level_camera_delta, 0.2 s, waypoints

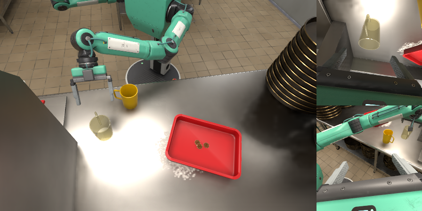R -283 389 873, 63 52 -59, -62 -12 -77, 110. L -206 538 377, 12 77 -62, 98 1 20, 110. Camera 710, 5 83 55, 100 -5 0

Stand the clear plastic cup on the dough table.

R500500500500500500500 L499492503500500500500
